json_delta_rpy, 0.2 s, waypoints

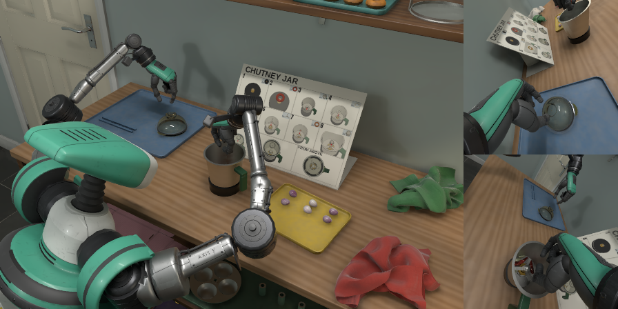R 576 -11 139, 1 0 -100, 18 98 0, 6, tips 17 31 106, 18 62 108, 6 43 73, -10 41 62, -22 40 57. L 629 368 131, -2 0 -100, -59 80 1, 16, tips 15 -25 124, 15 -68 125, 6 -44 74, -10 -40 66, -21 -39 60. Base. Camera -91 -828 878, 53 62 -58, 76 -65 0

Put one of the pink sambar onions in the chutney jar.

{"right": {"position": {"x": 0.7, "y": -0.1, "z": 6.0}, "thumb": {"thumb_x": 0.0, "thumb_y": 0.1, "thumb_z": 0.0}, "index": {"index_x": 0.0, "index_y": -0.3, "index_z": -0.1}, "middle": {"middle_x": -0.2, "middle_y": 0.5, "middle_z": 1.1}, "ring": {"ring_x": 0.0, "ring_y": 0.1, "ring_z": 2.0}, "little": {"little_x": 1.0, "little_y": 0.0, "little_z": 1.8}}, "left": {"position": {"x": 0.2, "y": -0.1, "z": -0.3}, "grip": 0.16, "thumb": {"thumb_x": 0.1, "thumb_y": 0.0, "thumb_z": 0.0}, "index": {"index_x": -0.3, "index_y": -0.3, "index_z": 0.0}, "middle": {"middle_x": -0.1, "middle_y": 0.0, "middle_z": 0.1}, "ring": {"ring_x": 0.0, "ring_y": 0.0, "ring_z": 0.1}, "little": {"little_x": 0.2, "little_y": 0.0, "little_z": 0.1}}, "base": {"forward": 0.0, "left": -0.1, "turn_left": 0.0}}
